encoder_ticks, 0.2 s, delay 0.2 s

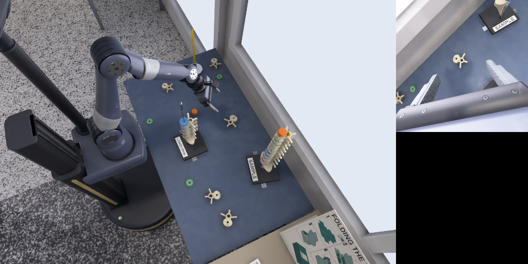R joints -6 28 101 -40 29 67, 551 -16 261, 48 -26 -84, -48 -88 0, 97. Torso joints 535. Base. Camera 253 -581 1287, 14 40 -91, 92 -39 -3
1978,2369,3198,1594,2374,2806,97,535,0,0,2048

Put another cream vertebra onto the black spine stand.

1919,2600,3070,1360,2470,3276,97,535,0,0,2048
